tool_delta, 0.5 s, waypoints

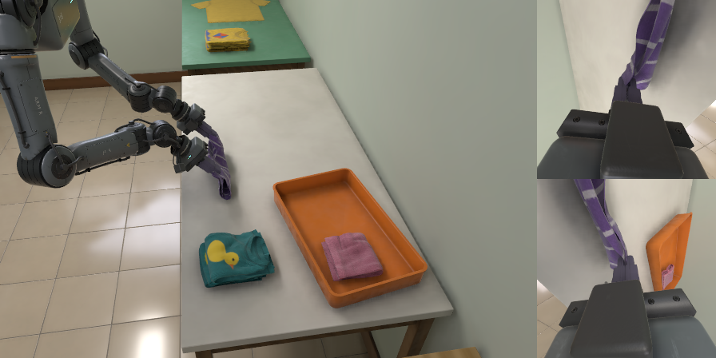R -164 832 1069, 68 73 11, 72 -69 12, 3. L -196 833 1272, 67 73 11, -72 68 -11, 6. Base. Camera 933, 0 63 78, 100 0 0

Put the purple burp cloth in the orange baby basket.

R501438495473500501501 L500561495527500500499 B500500500
